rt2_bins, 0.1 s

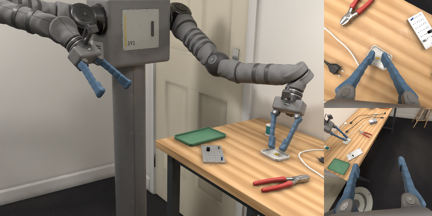R 460 -343 250, 71 30 -64, 41 -91 3, 124. L 724 117 39, 12 -48 -87, -98 -20 -2, 21. Camera 1452 -921 522, -76 58 -28, 61 80 0

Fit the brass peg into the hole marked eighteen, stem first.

0 128 128 128 128 128 128 0 128 127 125 128 128 128 211
